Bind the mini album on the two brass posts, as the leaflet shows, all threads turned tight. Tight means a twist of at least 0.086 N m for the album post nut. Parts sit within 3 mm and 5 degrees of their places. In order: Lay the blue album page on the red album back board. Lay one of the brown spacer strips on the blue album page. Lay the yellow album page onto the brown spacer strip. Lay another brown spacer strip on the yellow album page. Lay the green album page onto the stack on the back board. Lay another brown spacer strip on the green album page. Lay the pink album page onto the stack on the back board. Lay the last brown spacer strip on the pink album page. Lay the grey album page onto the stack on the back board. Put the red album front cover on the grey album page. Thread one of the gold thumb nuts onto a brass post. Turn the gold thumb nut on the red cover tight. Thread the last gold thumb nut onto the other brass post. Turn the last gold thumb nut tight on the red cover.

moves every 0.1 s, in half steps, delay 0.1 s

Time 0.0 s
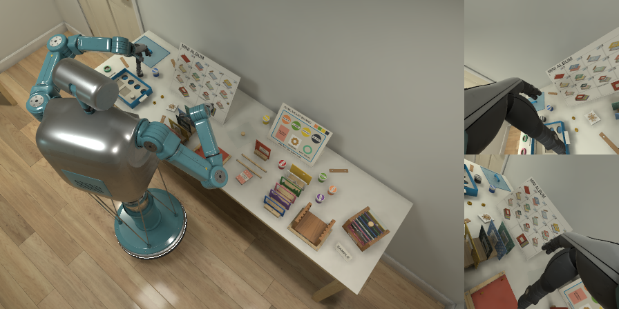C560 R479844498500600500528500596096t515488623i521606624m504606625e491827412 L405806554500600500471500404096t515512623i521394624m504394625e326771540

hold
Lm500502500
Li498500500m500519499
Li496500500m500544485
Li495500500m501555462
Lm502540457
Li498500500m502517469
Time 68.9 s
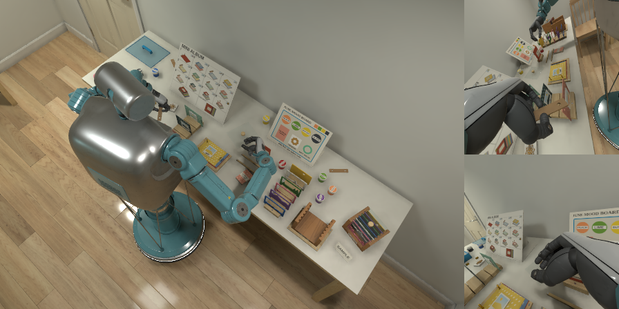C560 R527861473430558541551500586012t515533624i521560625m504560625e513820372 L423863520492599485401494514007t517469607i518439608m506455564e339833520

L598510454484530504500
L598510454484528504500
L597510452484528504500
L597510452486528503500
L595510453486528503500
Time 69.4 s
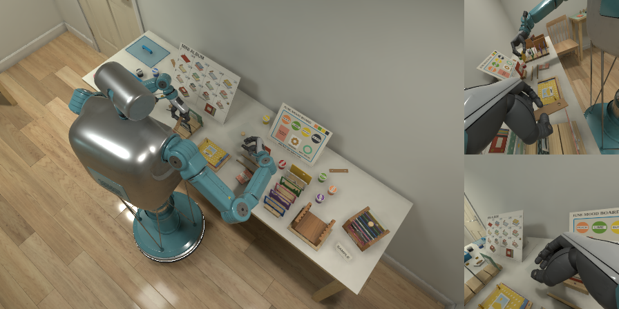C560 R527861473430558541551500586012t515533624i521560625m504560625e513820372 L449866507482595474409494541007t517469607i518439608m506455564e372834521

L594514456486526503500
L582528463486522503500
L566544467488520502500
L543556478492514502500e563474481
L524562489496508500500e540476493
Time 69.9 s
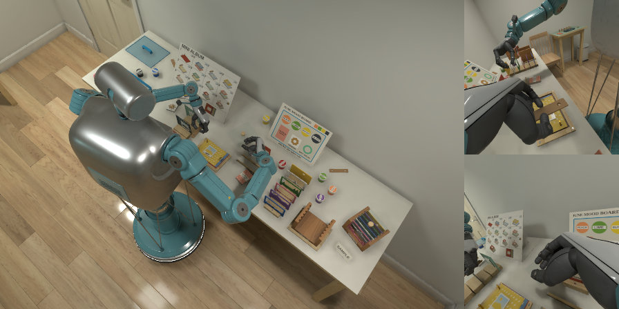C560 R527861473430558541551500586012t515533624i521560625m504560625e513820372 L470873496472590467421498561007t517469607i518439608m506455564e398828514

L508562498e525484495
L503558501500502500500e520490491
L501554502500502500500e524490486
L501554502e530488480
L501548502500502500500e535484476
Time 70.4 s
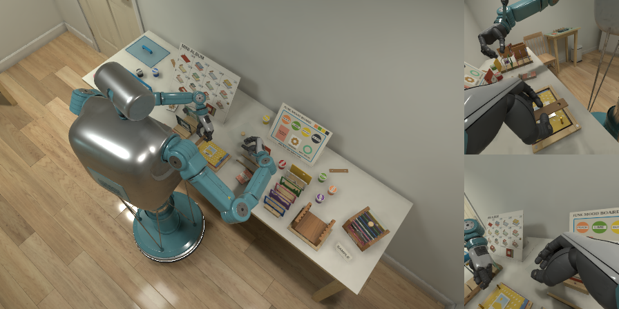C560 R527861473430558541551500586012t515533624i521560625m504560625e513820372 L472889495470590467423498564007t517469607i518439608m506455564e406824511

L498540501e541482470
L500524500e527486478
Le511494491
hold
hold
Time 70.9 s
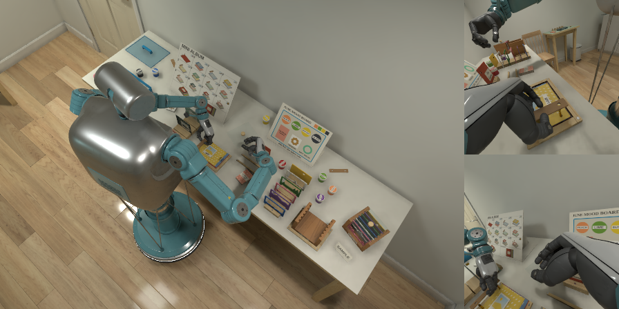C560 R527861473430558541551500586012t515533624i521560625m504560625e513820372 L472896496470590467424498564007t517469607i518439608m506455564e412821507

L501508502
L498514501e539476467
L499510498501500502500e525486479
L496506498e501502497
hold
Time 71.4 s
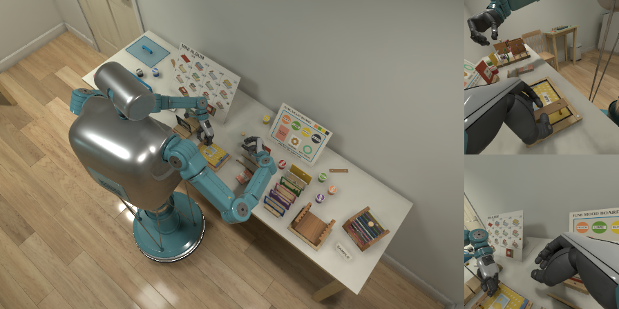C560 R527861473430558541551500586012t515533624i521560625m504560625e513820372 L472898496470589467424497564007t517469607i518439608m506455564e416819503

hold
hold
hold
L501494502e482512517
L500486500e463520532
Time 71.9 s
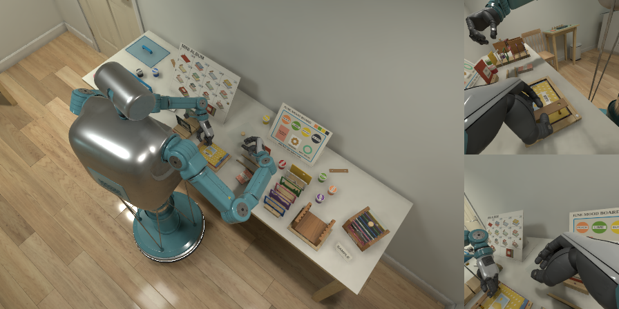C560 R527861473430558541551500586012t515533624i521560625m504560625e513820372 L472898496469589467424497564007t517469607i518439608m506455564e414820504

Le471516526
hold
L500500500
hold
hold
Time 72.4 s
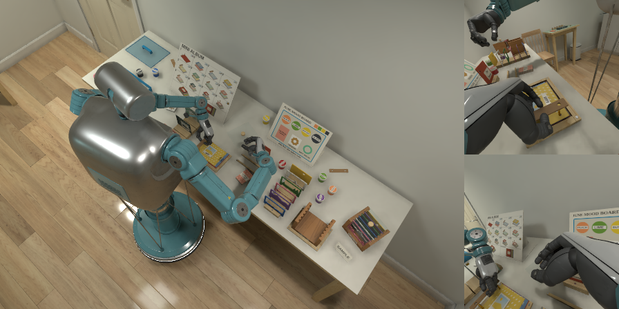C560 R527861473430558541551500586012t515533624i521560625m504560625e513820372 L471896496469589467423497564007t517469607i518439608m506455564e410822508

L500498500
R500498500 Le492508509
Re504504495 Le481520520
Re508508493 Le474532531
Re507512492 Le473536534
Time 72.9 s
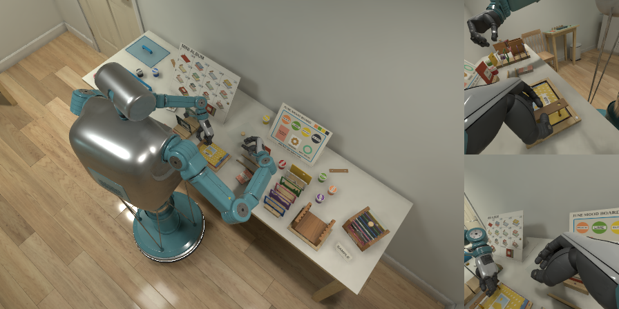C560 R527861473430558541551500586012t515533624i521560625m504560625e514821371 L471896495469590468424497564007t517469607i518439608m506455564e407826512

Re507514492 Le477536532
Re508512493 Le481534527
R500500500e506512494 L500500500e486528520
R500502500e502508496 L500500500e494516513
L500500500
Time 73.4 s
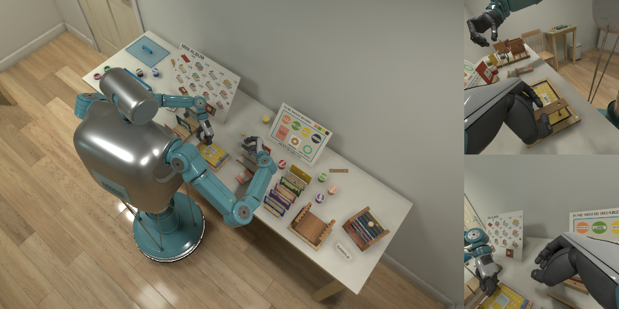C560 R527861473430558542551500586012t515533624i521560625m504560625e515824370 L471896496469590468423497564007t517469607i518439608m506455564e403833518

hold
Lt501498498
hold
hold
L502508499
